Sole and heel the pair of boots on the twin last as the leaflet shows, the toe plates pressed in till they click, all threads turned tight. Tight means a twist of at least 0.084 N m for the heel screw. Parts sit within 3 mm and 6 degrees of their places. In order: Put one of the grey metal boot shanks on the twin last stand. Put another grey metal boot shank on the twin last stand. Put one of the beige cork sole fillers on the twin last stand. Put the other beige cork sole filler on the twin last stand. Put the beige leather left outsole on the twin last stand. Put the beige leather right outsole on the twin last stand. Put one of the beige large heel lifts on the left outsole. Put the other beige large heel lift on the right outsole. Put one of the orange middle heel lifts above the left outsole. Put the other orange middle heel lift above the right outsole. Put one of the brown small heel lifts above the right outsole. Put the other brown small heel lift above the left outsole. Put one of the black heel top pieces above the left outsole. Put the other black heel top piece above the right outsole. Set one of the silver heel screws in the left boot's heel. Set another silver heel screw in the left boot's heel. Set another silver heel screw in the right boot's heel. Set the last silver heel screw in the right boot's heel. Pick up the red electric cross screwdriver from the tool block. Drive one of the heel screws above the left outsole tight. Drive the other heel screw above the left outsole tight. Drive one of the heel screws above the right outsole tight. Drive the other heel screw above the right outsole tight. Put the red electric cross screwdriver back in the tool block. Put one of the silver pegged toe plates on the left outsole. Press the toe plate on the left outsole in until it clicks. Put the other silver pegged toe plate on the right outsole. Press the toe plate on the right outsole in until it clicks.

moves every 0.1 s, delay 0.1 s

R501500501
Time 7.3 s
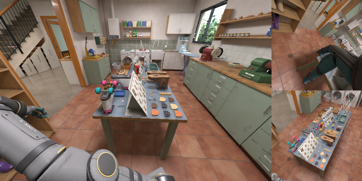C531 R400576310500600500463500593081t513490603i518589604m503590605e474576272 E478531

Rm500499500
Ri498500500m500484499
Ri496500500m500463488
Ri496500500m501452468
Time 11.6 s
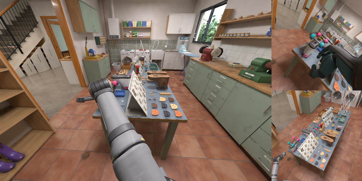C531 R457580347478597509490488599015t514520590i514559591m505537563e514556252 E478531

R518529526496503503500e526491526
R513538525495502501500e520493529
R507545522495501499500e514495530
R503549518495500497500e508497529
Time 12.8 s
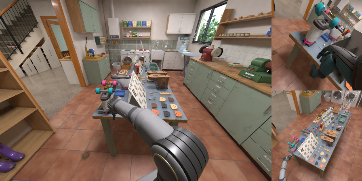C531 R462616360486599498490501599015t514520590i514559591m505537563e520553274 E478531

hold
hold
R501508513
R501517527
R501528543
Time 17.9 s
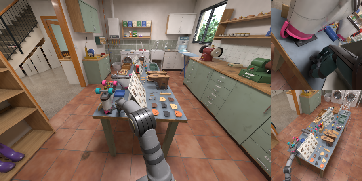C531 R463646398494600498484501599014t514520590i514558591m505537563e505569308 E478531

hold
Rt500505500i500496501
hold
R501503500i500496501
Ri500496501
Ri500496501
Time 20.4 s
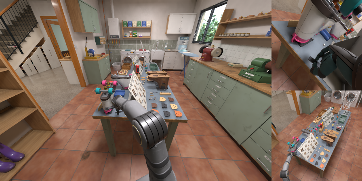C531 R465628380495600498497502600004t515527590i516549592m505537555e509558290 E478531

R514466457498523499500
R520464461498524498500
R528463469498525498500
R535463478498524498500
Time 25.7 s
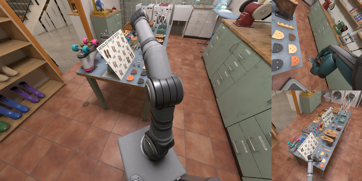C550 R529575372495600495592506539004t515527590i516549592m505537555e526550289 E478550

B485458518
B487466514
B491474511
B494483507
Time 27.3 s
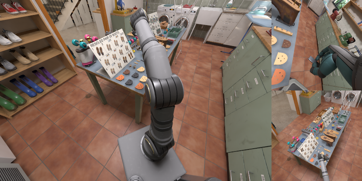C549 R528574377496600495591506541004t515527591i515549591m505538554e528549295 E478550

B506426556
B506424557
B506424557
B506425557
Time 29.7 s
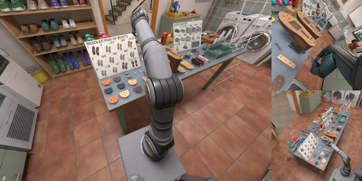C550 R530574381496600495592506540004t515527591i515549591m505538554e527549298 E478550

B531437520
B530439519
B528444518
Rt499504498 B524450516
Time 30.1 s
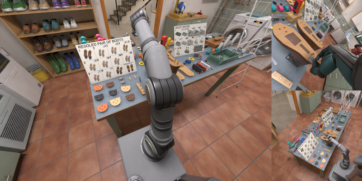C549 R530569381495600495592506538004t515527591i515549591m505538554e526544300 E478550

B520458513
B516467510
B511478507
B505490504
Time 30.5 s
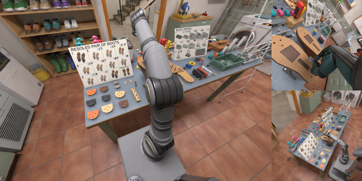C549 R525576374495600495592506538004t514527591i515549591m505538554e520551291 E478550

hold
hold
hold
hold
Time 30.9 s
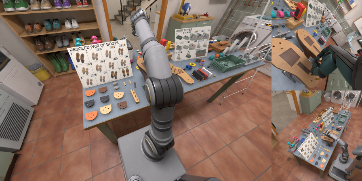C550 R526573372495600495593506537004t514527591i515549591m505538554e520548289 E478550

hold
hold
R500516500
R499532499
R499540498500501500500
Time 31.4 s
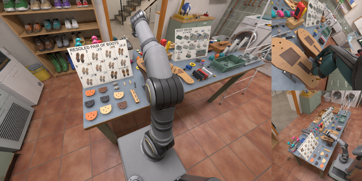C550 R526578372495600495593506537004t514527591i515549591m505538554e520548288 E478550

R499535498
R500521499
R500510500
hold
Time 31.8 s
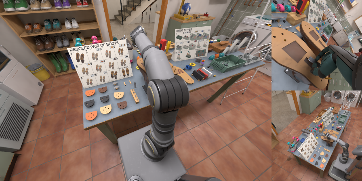C550 R525587371495600495593506536004t514527591i515549591m505538554e521547286 E478550

hold
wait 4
R499505500501502500500
R497510500502504501500
R498511500502504501500
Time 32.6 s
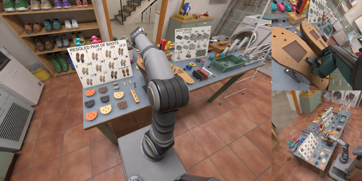C550 R525589371495600496594506534004t514527591i515549591m505538554e521547285 E478550

R501508500
R503505500
R504504500
R502503500
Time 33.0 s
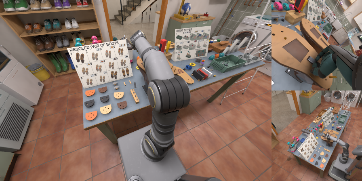C550 R525591371494600497594506533004t514527591i515549591m505538554e521547285 E478550

R501503501
R499502503
R498502505
R498501505
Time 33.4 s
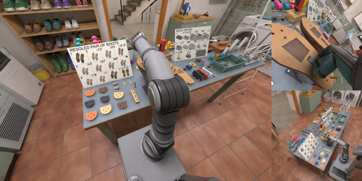C550 R525592372494600497594506533004t514527591i515549591m505538554e521547286 E478550

hold
hold
hold
Rt501502499i500498499
Rt501500500i500499500
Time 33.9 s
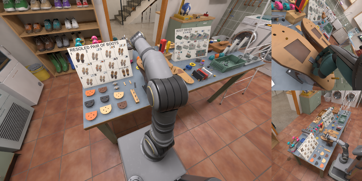C550 R525592373494600497594506533004t513527591i515549591m505538554e521547286 E478550

Rt500499500i500501500
Rt500498500i500502500
Rt499495500i499507500m500499502
Rt500492501i499510500m500499504
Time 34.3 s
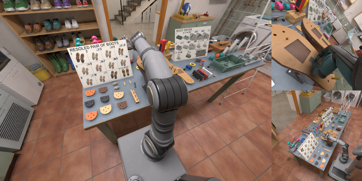C550 R525592373494600497594506533007t514525591i515551591m505538554e521547286 E478550

Rt500494500m500499506
Rm500500505
Ri499503500m500500504
hold
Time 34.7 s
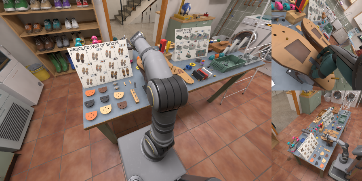C550 R525592373494600497594506533016t514519591i514559591m505537561e521547286 E478550

hold
Rm500500501
R500495500501499499500
R500487500502497496500
R500480500503496495500
R500479500502497496500
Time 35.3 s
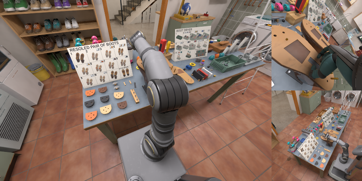C550 R525590372497600499594503535017t514519591i514560591m505537562e521547285 E478550

R500483500501498498500i500499500
R500491501
hold
hold
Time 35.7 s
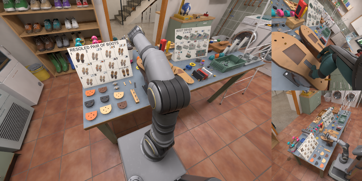C550 R525584373500600500593500537017t514519591i514559591m505537562e521547285 E478550

hold
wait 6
R487498501500502500500
R472496502501504500500
R454494504501506501500
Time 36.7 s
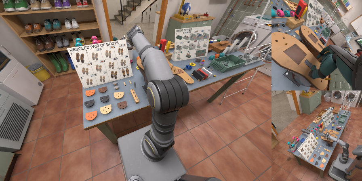C550 R521584373500600500594500535017t514519591i514559591m505537562e520547286 E478550

R445494505502507501500
R440496505502508501500
R441503505502508501500
R452518504501508501500
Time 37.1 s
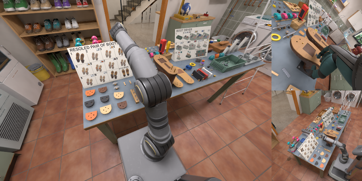C550 R501583374499600503597500526017t514519591i514559591m505537562e511552295 E478550

R465535503501508501500
R481549502501508501500
R492557501502507501500
R500561501501505501500
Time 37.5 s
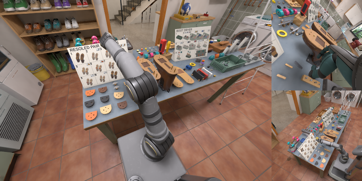C550 R491598375499600505599501517017t514519591i514559591m505537562e505555298 E478550

R503562500
R506560501
R508555501
R508544502
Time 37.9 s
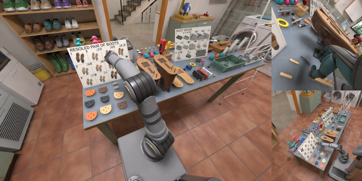C550 R492620375498600505599501514017t514519591i514559591m505537562e504556299 E478550

R507531502
R504517501
hold
R501501500
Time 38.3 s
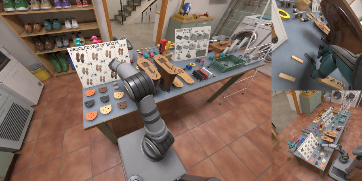C550 R494628376498600505599501514017t514519591i514559591m505537562e504557301 E478550

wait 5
R501500501
R503502502
R504503503
R505504504
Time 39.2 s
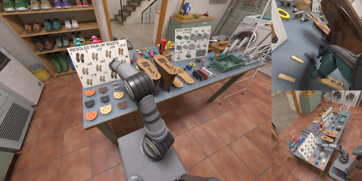C550 R495629376498600505599501514017t514519591i514559591m505537562e504557301 E478550

R505504504
R505504504
R505504503500501500500
R505503503
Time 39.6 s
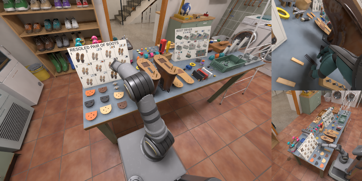C550 R496630377498600505599501514017t514519591i514559591m505537562e504557302 E478550

R505504503
R505504503
R504506503
R503506503
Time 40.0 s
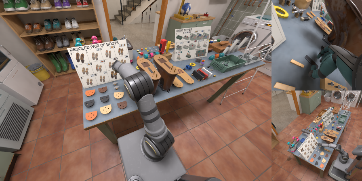C550 R498632378498600505599501514017t514519591i514559591m505537562e504558303 E478550

R503506502
R503505502
R504505502
R504505503
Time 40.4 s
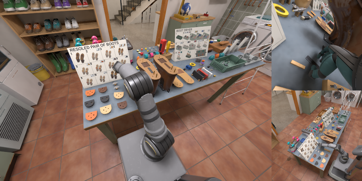C550 R499634379498600505599501514017t514519591i514559591m505537562e503558304 E478550

R504506503
R502506502
R501507501501501500500
R501506500
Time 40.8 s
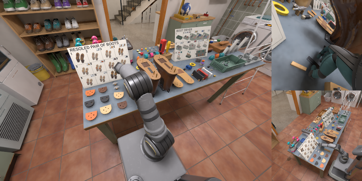C550 R500636380498600505599501513017t514519591i514559591m505537562e503559304 E478550

R501506500
hold
hold
hold
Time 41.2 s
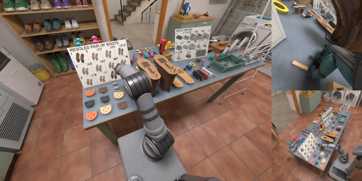C550 R500638380498600506599501513017t514519591i514559591m505537562e503559305 E478550

hold
R500501500
hold
R500502501
R500502501
hold
R501502500
Rt501501500i500501501
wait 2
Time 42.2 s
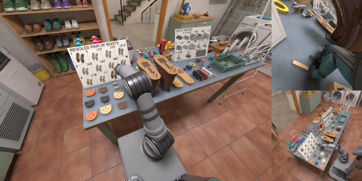C550 R500638380498600506599501513016t514519590i514559591m505537562e502560305 E478550

Rt500504500i500497501
Rt500505500i500496501
Ri500496501
R499503500i500496501
Ri500496501
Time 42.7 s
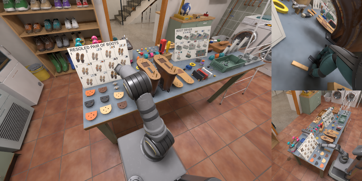C550 R500638380498600506599501513010t514524590i514556591m505537562e502560305 E478550

R499502500t500502500i500496501
Ri500496500
Rt500503500i500496500
R500503501i500496500
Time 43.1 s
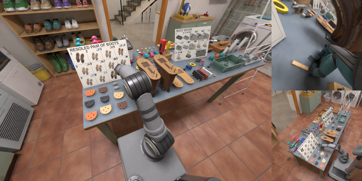C550 R500638380498600506599501513006t514526590i515551591m505537562e502560305 E478550

Rt500503500i500496501
R500502501t500499500i500499500
Rt501502499i501498499m500500498
Rm500500497
Rt501504499i501497499
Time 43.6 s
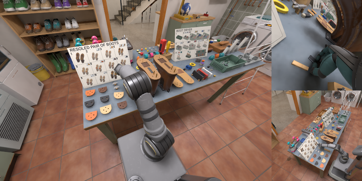C550 R500638380498600506599501513004t514527590i516549591m505537561e502560305 E478550

Ri500497499m500500497
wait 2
R499487499m500500497
R496473498
R489456495
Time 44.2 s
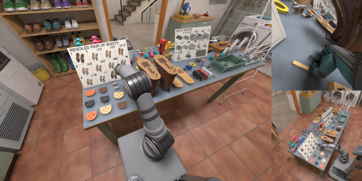C550 R499636380498600506599501513004t515527590i515549591m505537557e503559304 E478550

R482447491i501496499m500501498
R481441490
R484438492
R490437495
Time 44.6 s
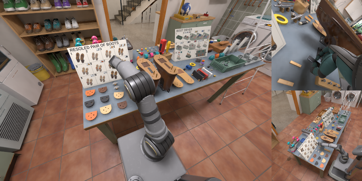C550 R494617377498600506599501513004t515527591i516549592m505538554e505556299 E478550

R495436497
R500436499499499500500
R504437500499498500500
R515441502498496500500
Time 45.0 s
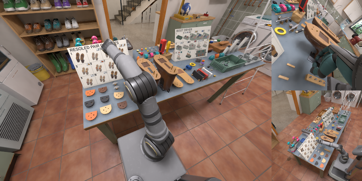C550 R492594376498600506599501514004t515527591i516549592m505538554e505555299 E478550

R528449503497495500500
R544464506497494500500
R555479507497493501500
R562491508497493501500
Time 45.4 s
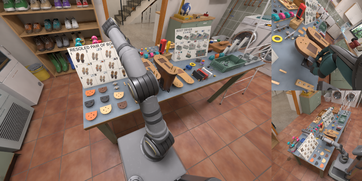C550 R505577377497600502598502521004t515527591i516549592m505538554e510554299 E478550

R565497508497493501500
R565500509498493500500
R565501509498493500500
R564505508498493501500
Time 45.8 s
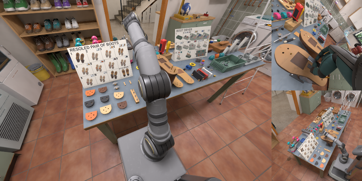C550 R525576379496600499596504528004t515527591i516549592m505538554e518551296 E478550

R563510508498494501500
R558518507498495500500
R551524506499496500500
R539525504
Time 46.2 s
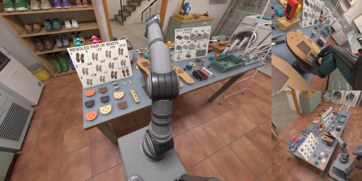C550 R547581382495600495593506535004t515527591i516549592m505538554e522550296 E478550

R527521503500499500500
R514512501
R505505501
hold
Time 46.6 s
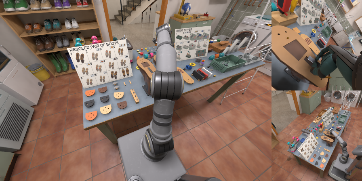C550 R556588383495600495593506537004t515527591i516549592m505538554e524550296 E478550

hold
hold
R500500500
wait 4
R498505500504501502500
R497509499507502503500
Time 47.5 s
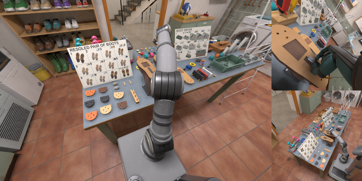C550 R556588383495600495593506536004t515527591i516549592m505538554e524550295 E478550

R498510499
R501507499
R503505500
R503505500
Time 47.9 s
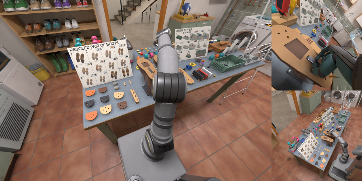C550 R556591383493600501593506535004t515527591i516549592m505538554e524549293 E478550

hold
R501503501
R499502503
R498502505
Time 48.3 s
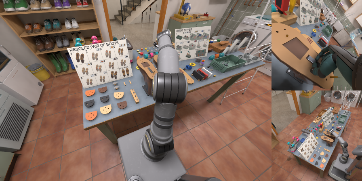C550 R556592382493600501593506535004t515527591i516549592m505538554e524549293 E478550

R498501505
R499501503
hold
hold
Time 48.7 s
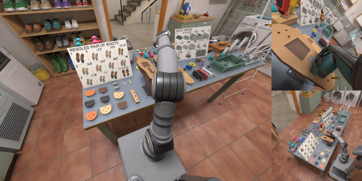C550 R556593384493600501593506535004t514527591i516549592m505538554e524549294 E478550

Rt500502499i500498499
Rt500501500i500500501
Rt500499500i500501500
Rt500498500i500502500
Rt500497500i500503500
